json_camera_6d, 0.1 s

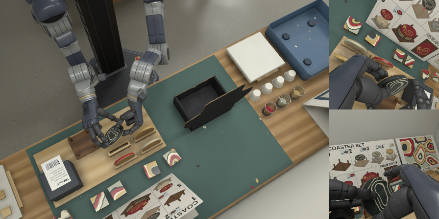R -196 82 1055, 60 64 49, -24 72 -65, 96, tips 15 -12 123, 24 105 124, 6 106 125, -10 40 67, -21 39 59. L -167 76 1058, -78 60 18, -60 -63 -50, 4, tips 16 -38 124, 23 -58 125, 7 -57 125, -10 -42 56, -22 -42 51. Base. Camera 1211, 3 -36 -93
{"right": {"position": [-0.196, 0.082, 1.055], "rotation": [0.765, -0.274, -0.582, -0.236, 0.722, -0.650], "gripper": 0.096, "thumb": [0.015, -0.012, 0.123], "index": [0.024, 0.105, 0.124], "middle": [0.006, 0.106, 0.125], "ring": [-0.010, 0.040, 0.067], "little": [-0.021, 0.039, 0.059]}, "left": {"position": [-0.167, 0.076, 1.058], "rotation": [0.186, 0.496, -0.848, -0.600, -0.627, -0.498], "gripper": 0.004, "thumb": [0.016, -0.038, 0.124], "index": [0.023, -0.058, 0.125], "middle": [0.007, -0.057, 0.125], "ring": [-0.010, -0.042, 0.056], "little": [-0.022, -0.042, 0.051]}, "base": [0.000, 0.000, 0.000]}

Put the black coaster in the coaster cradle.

{"right": {"position": [-0.192, 0.087, 1.059], "rotation": [0.764, -0.275, -0.583, -0.238, 0.721, -0.651], "gripper": 0.096, "thumb": [0.015, -0.012, 0.123], "index": [0.024, 0.105, 0.124], "middle": [0.005, 0.106, 0.125], "ring": [-0.010, 0.040, 0.067], "little": [-0.021, 0.039, 0.059]}, "left": {"position": [-0.167, 0.076, 1.057], "rotation": [0.185, 0.495, -0.849, -0.600, -0.628, -0.496], "gripper": 0.000, "thumb": [0.016, -0.053, 0.118], "index": [0.022, -0.051, 0.122], "middle": [0.006, -0.047, 0.121], "ring": [-0.011, -0.043, 0.056], "little": [-0.022, -0.042, 0.051]}, "base": [0.000, 0.000, 0.000]}
